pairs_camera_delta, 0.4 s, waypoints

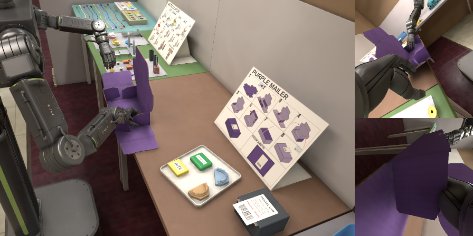R -179 26 1280, 59 49 64, -30 -61 74, 0, tips 13 32 104, 18 42 104, 3 43 105, -10 43 102, -24 43 92. L -364 -268 1512, 5 91 41, -47 -35 81, 48, tips 12 -9 105, 17 -69 105, 4 -70 105, -10 -70 102, -23 -72 92. Base. Camera 807, 6 -80 -59

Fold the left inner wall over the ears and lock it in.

R: position x=+0 y=+7 z=+3 rotation rx=-0.1 ry=-0.2 rz=+0.4 thumb thumb_x=+3 thumb_y=+21 thumb_z=-10 index index_x=-1 index_y=-8 index_z=-3 middle middle_x=+1 middle_y=-5 middle_z=-3 ring ring_x=+0 ring_y=-3 ring_z=-2 little little_x=+0 little_y=-1 little_z=+0 | L: position x=+25 y=+50 z=-18 rotation rx=-4.2 ry=+2.4 rz=-0.9 grip=+1 thumb thumb_x=+0 thumb_y=+1 thumb_z=+0 index index_x=+0 index_y=+0 index_z=+0 middle middle_x=+0 middle_y=+0 middle_z=+0 ring ring_x=+0 ring_y=+0 ring_z=+0 little little_x=+0 little_y=+0 little_z=+1 | base forward=+0 left=+0 turn_left=+0.0
